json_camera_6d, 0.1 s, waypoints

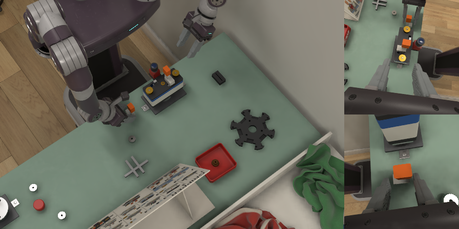R -158 -5 2012, 45 4 89, 63 70 -35, 46. L 47 -217 1882, -40 67 63, -60 -71 38, 46. Base. Camera 1833, -3 -43 -90
{"right": {"position": [-0.158, -0.005, 2.012], "rotation": [0.635, -0.717, -0.286, 0.628, 0.695, -0.349], "gripper": 0.046}, "left": {"position": [0.047, -0.217, 1.882], "rotation": [-0.698, 0.223, -0.680, -0.595, -0.708, 0.379], "gripper": 0.046}, "base": [0.000, 0.000, 0.000]}

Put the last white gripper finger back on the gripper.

{"right": {"position": [-0.156, -0.004, 2.016], "rotation": [0.635, -0.718, -0.286, 0.627, 0.695, -0.353], "gripper": 0.046}, "left": {"position": [0.047, -0.216, 1.882], "rotation": [-0.697, 0.215, -0.685, -0.594, -0.708, 0.383], "gripper": 0.046}, "base": [0.000, 0.000, -0.001]}
